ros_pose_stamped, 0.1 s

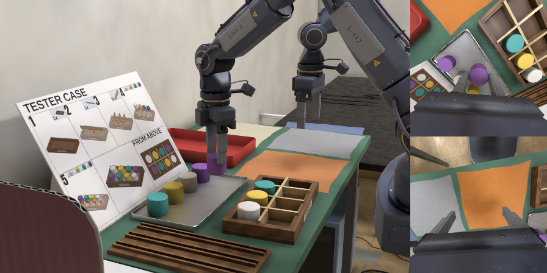R 412 -170 129, 0 0 -100, 0 100 0, 110. L 524 145 103, 0 0 -100, -80 60 0, 45. Base. Camera -7 1102 472, 48 -83 -28, -87 -50 -2
right_pose: {position: {x: 0.4118, y: -0.1696, z: 0.1287}, orientation: {x: 0.000, y: -1.000, z: 0.000, w: 0.001}}
right_gripper: {position: 0.1100}
left_pose: {position: {x: 0.5240, y: 0.1454, z: 0.1030}, orientation: {x: 0.450, y: -0.893, z: 0.000, w: 0.002}}
left_gripper: {position: 0.0450}
base: {forward: 0.0000, left: 0.0000, turn_left: 0.000}

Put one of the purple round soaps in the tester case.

right_pose: {position: {x: 0.4119, y: -0.1697, z: 0.1286}, orientation: {x: 0.000, y: -1.000, z: 0.000, w: 0.000}}
left_pose: {position: {x: 0.4975, y: 0.1286, z: 0.1113}, orientation: {x: 0.450, y: -0.893, z: 0.000, w: 0.002}}
left_gripper: {position: 0.0390}
base: {forward: 0.0002, left: -0.0001, turn_left: 0.000}
